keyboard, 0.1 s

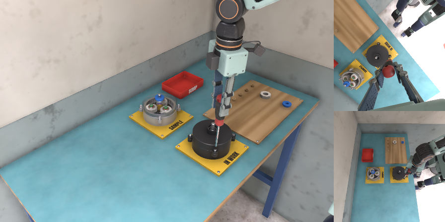R 147 487 673, -1 100 0, 34 0 -94, 32. Base. Camera 1583, -1 60 80, 100 1 0

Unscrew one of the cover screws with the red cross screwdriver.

> a1 f1 q11 x32
